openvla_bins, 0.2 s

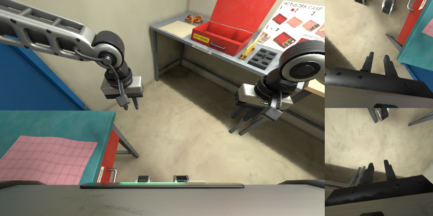R 274 29 383, 0 58 82, -96 -24 17, 30. L -117 -7 410, 0 57 82, -100 6 -5, 30. Base. Head 0 55. Camera 1298, 0 -57 -82

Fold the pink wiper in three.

128 128 128 128 128 128 69 128 128 128 128 128 128 69 156 128 128 128 128
